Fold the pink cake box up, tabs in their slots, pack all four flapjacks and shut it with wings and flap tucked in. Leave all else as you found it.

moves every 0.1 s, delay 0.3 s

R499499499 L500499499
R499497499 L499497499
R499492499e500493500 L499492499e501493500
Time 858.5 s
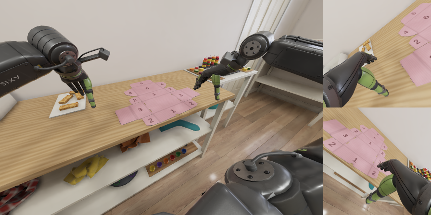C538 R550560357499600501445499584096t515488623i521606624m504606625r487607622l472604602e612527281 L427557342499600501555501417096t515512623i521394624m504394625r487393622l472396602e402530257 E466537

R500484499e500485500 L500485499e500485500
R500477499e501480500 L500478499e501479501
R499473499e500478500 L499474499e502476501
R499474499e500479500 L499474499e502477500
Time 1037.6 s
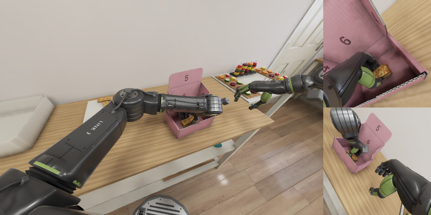C544 R594580342484598514428479566051t515514624i521580625m504580625r487580622l472583609e628558249 L538615348500600501540502409030t515477624i521432626m504432625r488432622l472436609e472558313 E508543

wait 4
L499499498
hold
L499499499
hold
Lt500495499i500503499m500502499r500501500
Lt500499500i500500501m500501500r500501500
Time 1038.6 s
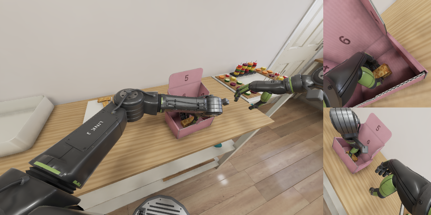C544 R594580342484598514428479566051t515514624i521580625m504580625r487580622l472583609e628558249 L538615347500600501540501409032t515478625i521431626m504431625r488432622l472436609e472558313 E508543

Lt500502500i500498500m500498500r500498500l500498500
Lt500504500i500496500m500495500r500495500l500495500
Lt500507500i500492499m500491500r500490500l500488500
Lm500493500l500487500
L499499499t500502500i500496500r500496500
hold
L499491499
L499477499502500501500t500499500i500501500m500501500
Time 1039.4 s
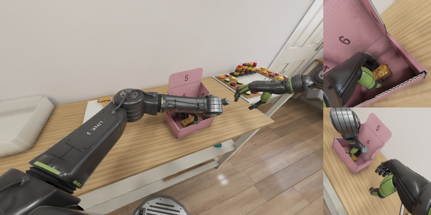C544 R594580342484598514428479566051t515514624i521580625m504580625r487580622l472583609e628558249 L538615347500600501540501409047t515485625i521423625m504423625r488423622l473423609e473558313 E508543

L499463496503500501500t500502500i500498500m500498500r500497500l500497500
L501454490504500502500
L503459478504500502500e507475496
L506476461
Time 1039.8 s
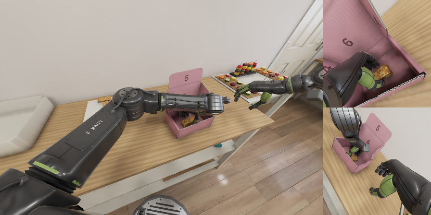C544 R594580342484598514428479566051t515514624i521580625m504580625r487580622l472583609e628558249 L539609347499600503540503409046t515484625i521423626m504423625r488423622l473421609e473554313 E508543

L501489451e508488496
L492493450500499500500e503481497
L476496457500497500500e491480501
L460498466499495500500e478481505
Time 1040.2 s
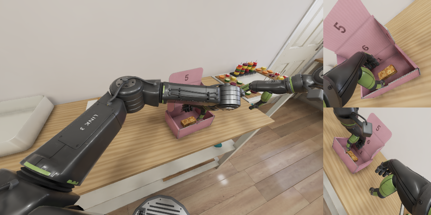C544 R594579342484598514428479566051t515514624i521580625m504580625r487580622l472583609e628557249 L540595335497600507540508409050t515486625i521421626m504421625r488420622l473418609e475546312 E508543

L451498474498495499500e469483507
L448498480e465481506
L447500488498500500500e460475503
L446500499498504501500e451479502
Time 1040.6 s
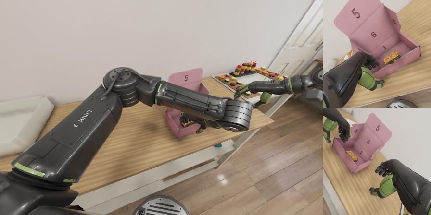C544 R594580342484598514428479566051t515514624i521580625m504580625r487580622l472583609e628558249 L529594319497600508544508411050t515486625i521421626m504421625r488420622l473418609e466538314 E508543

L447501510498509501500e440491502
L449501521499513500500e432498498
L452500527499516500500e428500492
L453500529499518501500e427504485
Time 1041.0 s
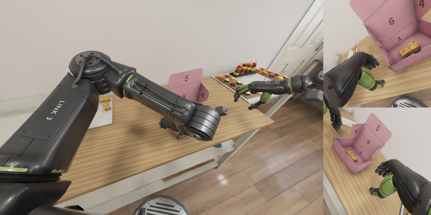C544 R594580342484598514428479566051t515514624i521580625m504580625r487580622l472583609e628558249 L507595316498600506541506409050t515486625i521421626m504421625r488420622l473418609e445531315 E508543

L454500529499518501500e428508478
L454501528500518500500e432512471
L454501528500518500500e435513465
L453500529500518500500e442515461
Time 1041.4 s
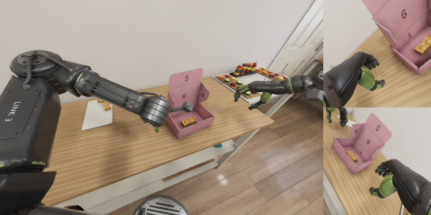C544 R594580342484598514428479566051t515514624i521580625m504580625r487580622l472583609e628558249 L487595327499600504518504402050t515486625i521421626m504421625r488420622l473418609e414532309 E508543

L453500529500518500500e451515460
L453501529500519500500
L454501529500519500500
L454501529500519501500
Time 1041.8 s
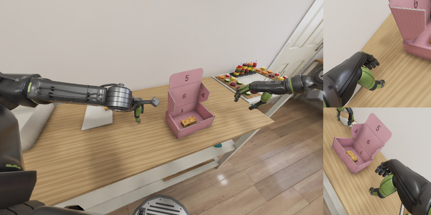C544 R594580342484598514428479566051t515514624i521580625m504580625r487580622l472583609e629558249 L468596340500600504491503400050t515486625i521421626m504421625r488420622l473418609e389538293 E508543

L455500529500519501500
L455500529500518500500
L454501529500518500500
L454501529500519501500
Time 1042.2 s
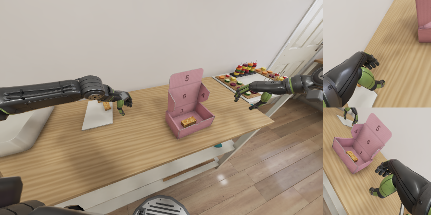C544 R594580342484598514428479566051t515514624i521580625m504580625r487580622l472583609e629558249 L448597353500600503464502407050t515486625i521421626m504421625r488420622l473418609e378544281 E508543

L455500529500519501500
L455500529499518501500e511501517
L457504527500518501500
L462508525500518501500
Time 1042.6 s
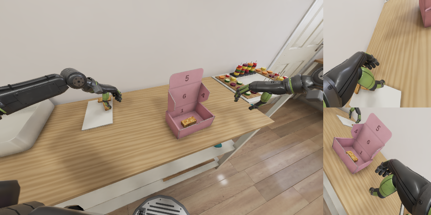C544 R594580342484598514428479566051t515514624i521580625m504580625r487580622l472583609e629558249 L429597366500600501441501420050t515486625i521421626m504421625r488420622l473418609e378547281 E508543

L471515519500516500500
L485520511500514500500
L494519504501510501500
L498509501
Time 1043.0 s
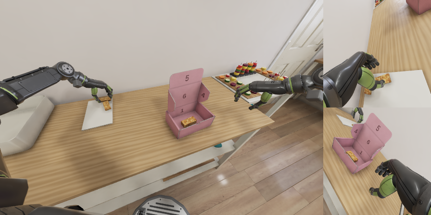C544 R594580342484598514428479566051t515514624i521580625m504580625r487580622l472583609e629558249 L412600378500600500422500438050t515486625i521421626m504421625r488420622l473418609e386550292 E508543

L499501499
L500499498500500500500
hold
hold
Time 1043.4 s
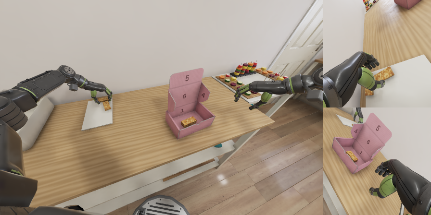C544 R594580342484598514428479566051t515514624i521580625m504580625r487580622l472583609e629558249 L409606380500600500415500447050t515486625i521421626m504421625r488420622l473418609e389553295 E508543

hold
hold
L500498499
hold
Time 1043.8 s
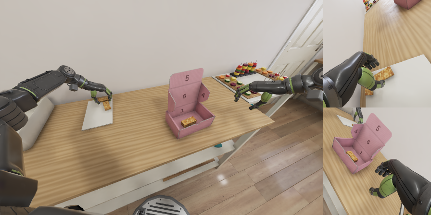C544 R594580342484598514428479566051t515514624i521580625m504580625r487580622l472583609e629558249 L409606380500600500415500447050t515486625i521421626m504421625r488420622l473418609e389553295 E508543

hold
hold
L501507500500501500500
L501516501500503500500
L501519501
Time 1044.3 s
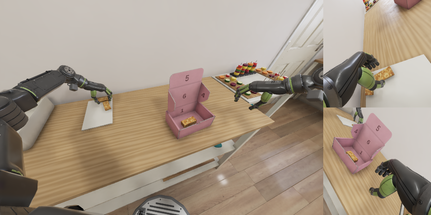C544 R594580342484598514428479566051t515514624i521580625m504580625r487580622l472583609e629558249 L409606380500600500415500447050t515486625i521421626m504421625r488420622l473418609e389553295 E508543

L500516501500502500500
L500514500
L500513499
L500507498
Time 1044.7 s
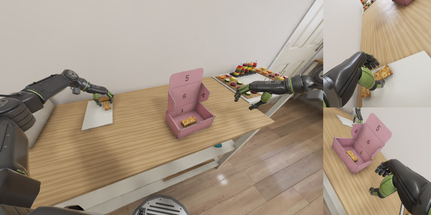C544 R594580342484598514428479566051t515514624i521580625m504580625r487580622l472583609e629558249 L409614381500600500413500450050t515486625i521421626m504421625r488420622l473418609e392556298 E508543

L500501499
hold
Lt500494500i500505500m500505500r500505500l500504500
hold
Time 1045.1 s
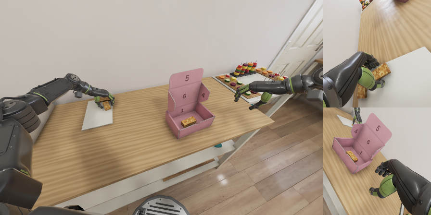C544 R594580342484598514428479566051t515514624i521580625m504580625r487580622l472583609e629558249 L409617381500600500413500451050t515486625i521421626m504421625r488420622l473418609e392558298 E508543

Li500506500r500505500l500504500
Lt500495500i500506500m500505500r500506500l500504500
Lt500495500i500501500m500505500r500506500l500505500
Lm500505500r500506500
Lt500495499m500505500r500506500l500505500
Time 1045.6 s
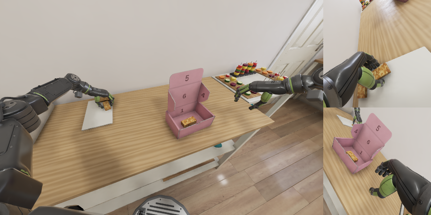C544 R594580342484598514428479566051t515514624i521580625m504580625r487580622l472583609e629558249 L409617381500600500413500451040t515481625i521426626m504426625r488426622l473423609e392558299 E508543

Lt500494499m500505500r500506500l500505500
Lt500497499i500503499m501500500r500502500l500505500
Lt500493499i500505499m501500499r500501499
Lt500489498i500506499m500501499
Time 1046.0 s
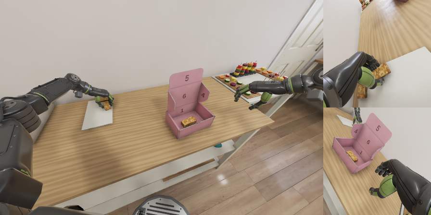C544 R594580342484598514428479566051t515514624i521580625m504580625r487580622l472583609e629558249 L409617381500600500413500451035t515479625i521426626m504431625r488433622l473428609e392558299 E508543

Lm500502499r500502499
Lt499490498m500503499l500501500
Li500504499m500504499
hold
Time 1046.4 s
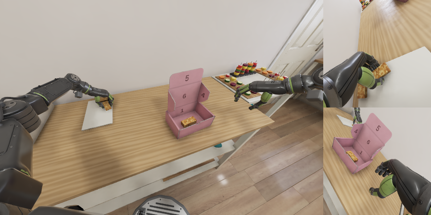C544 R594580342484598514428479566051t515514624i521580625m504580625r487580622l472583609e629558249 L409617381500600500413500451032t516477624i521429625m504431625r488433622l473432609e392558298 E508543

hold
L500485499e499491498
L502470498500499500500e495482496
L511462492501495500500
L522465483501491500500
L532475476500487500500
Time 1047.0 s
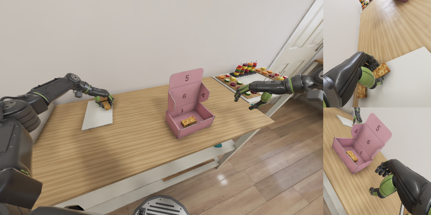C544 R594580342484598514428479566051t515514624i521580625m504580625r487580622l472583609e629558249 L409613381500600500413500450031t516476624i521430625m504432625r488433622l473433609e391555297 E508543

L539487473500484500500
L543495471501483499500
L544496470501482498500
L544495470500482499500e494490489
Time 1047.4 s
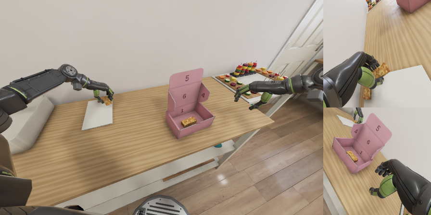C544 R594580342484598514428479566051t515514624i521580625m504580625r487580622l472583609e629558249 L419602374499600500422500438031t516476624i521430625m504432625r488433622l473433609e382548286 E508543

L543495470500482499500e499488496
L542495471500482499500e502492502
L541496472500482499500e506493508
L540496472501481500500e513491516
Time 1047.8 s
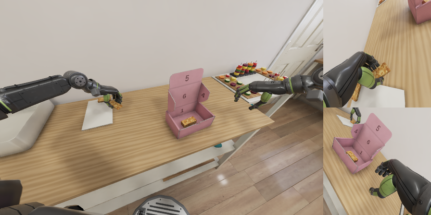C544 R594580342484598514428479566051t515514624i521580625m504580625r487580622l472583609e629558249 L438600361500600502441501419031t516476624i521430625m504432625r488433622l473433609e378544281 E508543

L539496472501481500500e516489520
L540494473501481499500
L540496473500481499500
L540497473500481499500
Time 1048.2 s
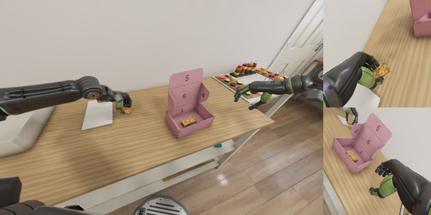C544 R594580342484598514428479566051t515514624i521580625m504580625r487580622l472583609e629558249 L455599349499600503464503407031t516476624i521430625m504432625r488433622l473433609e382541286 E508543

L540496473500482499500
L540495472500482500500e555483535
L540496471500481500500e562484533
L540495471501481500500t498491498e567487528
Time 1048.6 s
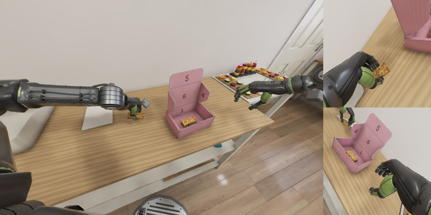C544 R594580342484598514428479566051t515514624i521580625m504580625r487580622l472583609e629558249 L472598338499600504491504400031t516476624i521430625m504432625r488433622l473433609e398536301 E508543

L541496471500482500500e570491522
L542496471500482499500e573487513
L543496471500482499500e574483504
L544495476501484500500e571488498
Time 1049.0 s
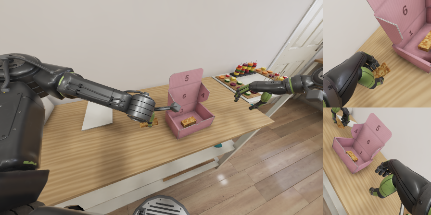C544 R594580342484598514428479566051t515514624i521580625m504580625r487580622l472583609e628558249 L490596326498600505518505402031t515476624i521430625m504432625r488433622l473433609e426530313 E508543

L547496483501487500500e566493493
L549498495e555504493
L549499508e543522498
L548500517501502500500e536531500
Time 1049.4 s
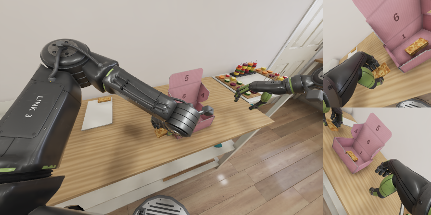C544 R594580342484598514428479566051t515514624i521580625m504580625r487580622l472583609e628558249 L511595315497600506544506410031t515476624i521430625m504432625r488433622l473433609e456525312 E508543

L546500522501504500500e534528497
L539500529501505499500e525519496
L529501537501504499500e517520498
L513503544e505520502
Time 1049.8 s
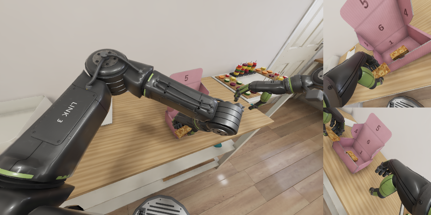C544 R594580342484598514428479566051t515514624i521580625m504580625r487580622l472583609e628558249 L530594319497600506544507411031t515476624i521430625m504432625r488433622l473433609e472534311 E508543

L498505548e495521506
L491504544e492516506
L491502534
L495500519502501500500
